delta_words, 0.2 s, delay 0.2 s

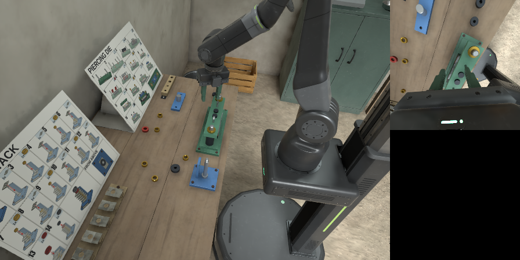R 99 635 832, 1 100 -1, 96 -1 28, 47. Base. Camera 775, 4 70 71, 100 -6 0

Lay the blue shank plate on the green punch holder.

R left 63 down 22 away 65 tipaway 1 cw 14 open 3 B500500500
